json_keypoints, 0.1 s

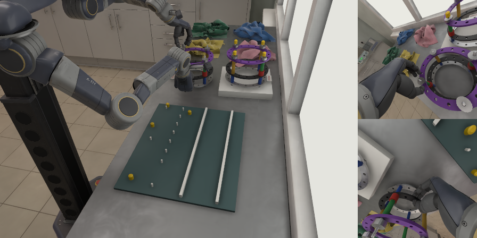R 495 211 52, 12 94 -31, -3 -31 -95, 0, tips 15 39 123, 23 53 125, 6 52 125, -10 43 56, -22 42 51. L 453 357 150, 0 0 -100, -71 -71 0, 34, tips 15 -22 124, 24 -72 126, 7 -72 125, -10 -40 66, -22 -39 60. Base. Camera 548 -823 641, -9 78 -62, 100 8 -4
{"right": {"points": [481.3, 97.9, 88.9, 495.6, 214.2, 61.4, 494.9, 208.1, 42.3], "thumb": [14.8, 39.1, 123.2], "index": [23.3, 53.5, 124.9], "middle": [5.9, 52.4, 125.5], "ring": [-10.0, 43.5, 55.6], "little": [-22.0, 41.6, 50.6]}, "left": {"points": [452.3, 357.4, 270.2, 433.4, 337.7, 150.2, 471.9, 376.2, 150.2], "thumb": [15.2, -22.2, 124.4], "index": [23.8, -71.7, 125.6], "middle": [6.5, -71.7, 125.2], "ring": [-9.7, -40.4, 65.9], "little": [-21.5, -39.0, 59.9]}, "base": [0.0, 0.0, 0.000]}

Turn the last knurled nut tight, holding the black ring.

{"right": {"points": [481.4, 97.9, 89.4, 495.6, 214.2, 61.7, 494.9, 208.0, 42.7], "thumb": [17.8, 64.3, 112.1], "index": [21.9, 44.6, 122.0], "middle": [4.0, 28.1, 107.3], "ring": [-10.3, 42.9, 55.8], "little": [-21.7, 41.6, 50.5]}, "left": {"points": [452.0, 358.1, 258.1, 433.2, 338.4, 138.1, 471.9, 377.2, 138.2], "thumb": [15.4, -22.1, 124.4], "index": [23.8, -72.2, 124.8], "middle": [6.5, -71.8, 125.2], "ring": [-9.7, -40.4, 66.0], "little": [-21.4, -39.1, 59.9]}}
